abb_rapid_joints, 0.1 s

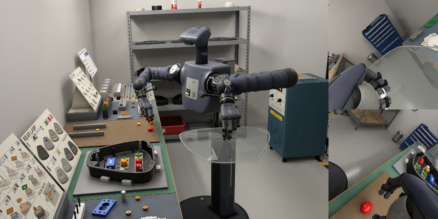R joints 39 82 -50 139 100 -56 -38, 309 -203 90, 0 1 -100, 9 100 1, 40, tips 15 19 125, 24 74 125, 7 74 125, -10 40 66, -21 40 59. L joints 64 119 -59 131 57 -77 82, 331 573 234, 9 16 -98, -49 -85 -19, 7, tips 15 -36 124, 24 -58 125, 5 -58 125, -10 -43 56, -22 -42 51. Torso joints 703. Base. Camera 1133 1552 734, -45 -84 -29, -88 48 -4
T_ROB_R: MoveAbsJ [38.6,82.2,-49.8,138.5,99.5,-56.0,-37.6], vmax, fine, tool0;
T_ROB_R: g_MoveTo 39.7;
T_ROB_R: Set_thumb [14.8,19.3,124.8];
T_ROB_R: Set_index [24.2,74.0,125.4];
T_ROB_R: Set_middle [6.7,74.0,125.1];
T_ROB_R: Set_ring [-10.1,40.3,66.0];
T_ROB_R: Set_little [-21.2,39.5,59.2];
T_ROB_L: MoveAbsJ [63.9,119.0,-59.2,131.2,57.0,-77.4,81.8], vmax, fine, tool0;
T_ROB_L: g_MoveTo 7.0;
T_ROB_L: Set_thumb [15.1,-35.9,123.7];
T_ROB_L: Set_index [24.0,-57.7,125.3];
T_ROB_L: Set_middle [5.3,-58.0,125.4];
T_ROB_L: Set_ring [-9.9,-43.2,55.6];
T_ROB_L: Set_little [-21.7,-41.6,51.2];
Set_torso [703.0];
Set_base [0.0,0.0,0.0];

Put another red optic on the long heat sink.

T_ROB_R: MoveAbsJ [38.4,81.5,-50.1,137.7,100.0,-56.9,-39.5], vmax, fine, tool0;
T_ROB_R: g_MoveTo 40.0;
T_ROB_R: Set_thumb [14.9,19.1,124.8];
T_ROB_R: Set_index [24.1,74.1,125.4];
T_ROB_R: Set_middle [6.7,74.1,125.1];
T_ROB_R: Set_ring [-10.1,40.1,65.4];
T_ROB_R: Set_little [-21.8,39.6,58.5];
T_ROB_L: MoveAbsJ [64.0,119.2,-59.0,131.4,57.1,-77.5,81.8], vmax, fine, tool0;
T_ROB_L: g_MoveTo 0.0;
T_ROB_L: Set_thumb [17.5,-55.2,116.4];
T_ROB_L: Set_index [21.9,-47.2,121.4];
T_ROB_L: Set_middle [5.3,-48.1,120.7];
T_ROB_L: Set_ring [-10.0,-43.5,55.4];
T_ROB_L: Set_little [-21.0,-40.8,51.9];
